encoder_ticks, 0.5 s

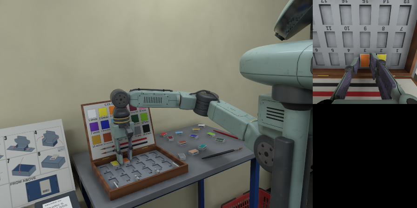R joints 4 103 -83 88 102 -98 78, 645 359 37, 0 0 -100, -12 99 0, 30. Torso joints 576. Base. Camera -176 548 422, 90 -38 -20, -40 -92 -6
2099,3215,1108,3045,3211,936,2938,30,576,0,0,2048

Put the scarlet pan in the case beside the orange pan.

2121,3232,1135,3063,3233,913,2960,30,576,0,0,2048
